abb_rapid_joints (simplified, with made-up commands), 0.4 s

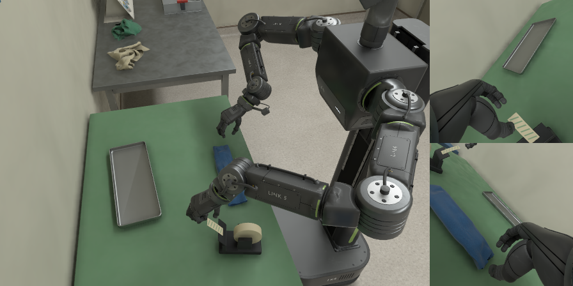R joints 73 55 -109 135 10 -67 88, 422 -126 77, 16 4 -99, 95 25 17, 31, tips 12 17 104, 20 61 105, 5 61 105, -8 34 55, -18 33 50. L joints 91 58 -100 99 71 -54 36, 567 260 153, -10 2 -99, -97 21 10, 33, tips 13 -17 104, 20 -62 106, 5 -63 105, -8 -34 55, -18 -33 50. Torso joints 729. Base. Camera 621 750 912, -12 -70 -70, -98 18 -2
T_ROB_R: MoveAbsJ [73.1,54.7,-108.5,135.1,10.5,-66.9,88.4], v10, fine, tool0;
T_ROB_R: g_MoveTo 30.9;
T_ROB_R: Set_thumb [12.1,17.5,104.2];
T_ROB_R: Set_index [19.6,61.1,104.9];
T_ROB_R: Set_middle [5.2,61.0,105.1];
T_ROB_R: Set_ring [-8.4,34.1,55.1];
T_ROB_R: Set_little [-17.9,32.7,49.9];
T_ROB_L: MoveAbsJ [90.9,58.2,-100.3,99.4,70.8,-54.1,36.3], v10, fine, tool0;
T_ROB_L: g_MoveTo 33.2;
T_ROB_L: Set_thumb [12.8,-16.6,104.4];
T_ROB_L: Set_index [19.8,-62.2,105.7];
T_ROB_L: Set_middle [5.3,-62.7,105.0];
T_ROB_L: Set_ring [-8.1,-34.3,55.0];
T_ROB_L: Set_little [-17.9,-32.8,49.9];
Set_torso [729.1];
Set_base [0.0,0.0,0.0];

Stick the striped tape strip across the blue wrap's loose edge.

T_ROB_R: Set_thumb [12.1,17.6,104.2];
T_ROB_R: Set_ring [-8.4,34.0,54.6];
T_ROB_R: Set_little [-17.6,32.8,50.4];
T_ROB_L: MoveAbsJ [87.1,58.0,-101.1,99.7,66.1,-51.3,40.2], v80, fine, tool0;
T_ROB_L: g_MoveTo 19.3;
T_ROB_L: Set_thumb [12.8,-22.5,104.4];
T_ROB_L: Set_index [19.8,-52.8,105.7];
T_ROB_L: Set_middle [5.3,-54.6,105.0];
T_ROB_L: Set_ring [-8.1,-34.3,54.5];
T_ROB_L: Set_little [-17.3,-32.9,49.1];
Set_base [-0.2,-0.2,0.0];
